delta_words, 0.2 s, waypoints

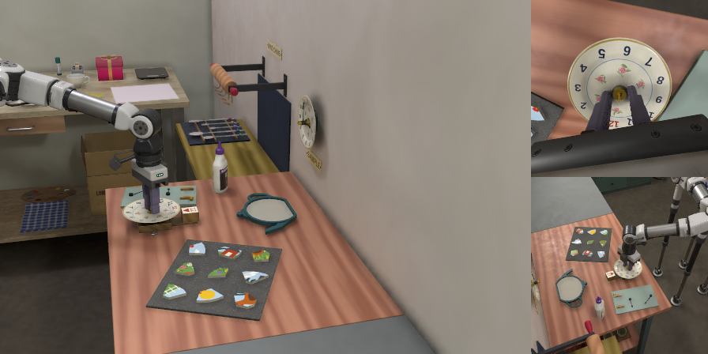R -286 690 1407, 0 100 -2, -60 1 80, 26. Base. Camera 744, 0 39 92, 100 -1 0

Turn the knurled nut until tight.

R up 1 ccw 14 close 1 B500500500
